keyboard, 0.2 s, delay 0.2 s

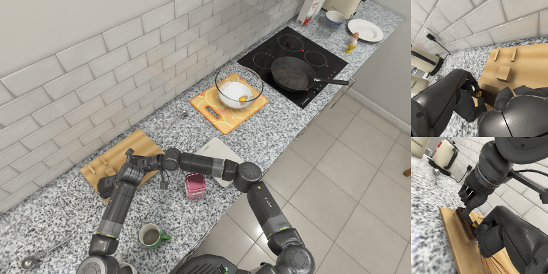R -229 988 387, -46 89 -3, -88 -46 -5, 0, tips 21 44 80, 18 46 124, 6 43 74, -10 40 66, -22 39 60. L -287 999 330, 0 100 1, 100 0 5, 10, tips 18 -29 106, 18 -65 108, 7 -44 74, -10 -40 66, -21 -39 59. Base. Camera 1046, 8 85 52, 100 -10 0

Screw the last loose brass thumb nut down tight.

R> index 0 -2 -1
